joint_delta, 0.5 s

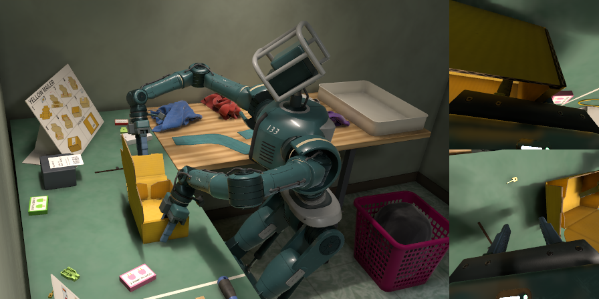R joints 102 55 -107 88 124 -72 18, 493 -232 103, -5 48 -87, -12 87 48, 60. L joints 102 33 -119 113 64 -69 94, 478 141 23, 41 11 -90, -12 99 7, 38. Torso joints 309. Base. Camera 691 1325 991, -28 -83 -48, -96 27 9

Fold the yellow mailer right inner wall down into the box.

R487504499498503519518500 L491492492494482499516500 B500500500
